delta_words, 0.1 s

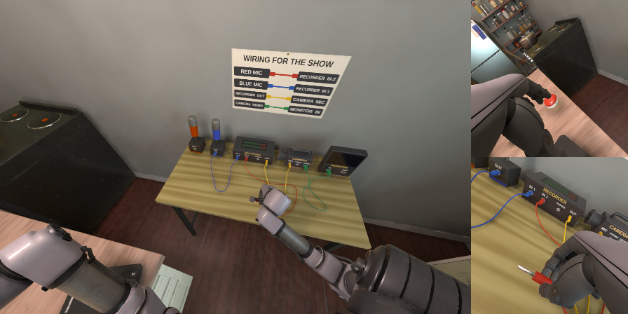R 123 707 341, -15 99 -3, 21 6 98, 9, tips 14 34 124, 21 58 125, 5 58 124, -12 42 56, -28 39 52. L -448 469 73, -4 100 9, 92 7 -40, 96, tips 15 12 123, 26 -105 124, 5 -106 125, -16 -106 122, -40 -102 103. Base. Head -46 49. Camera 780, 0 75 66, 100 0 0

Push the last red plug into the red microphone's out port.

R left 10 up 9 away 21 tipnear 3 cw 7 tipleft 4 close 9t503519493i499490496m500492496r500501499l500500500 L right 0t500500500 B500500500
